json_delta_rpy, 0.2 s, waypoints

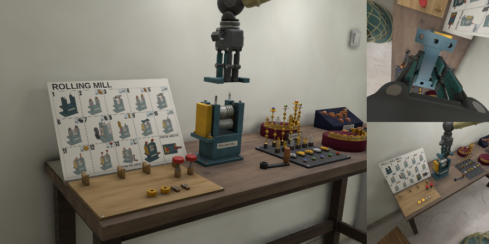R 718 -454 286, -1 0 -100, 82 -58 -1, 30. Base. Camera 369 740 400, 37 -90 -22, -92 -39 4

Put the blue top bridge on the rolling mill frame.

{"arm": {"position": {"x": 13.9, "y": -20.9, "z": -5.6}, "rotation": {"roll": -0.3, "pitch": -0.6, "yaw": 1.5}, "grip": 0.01}}
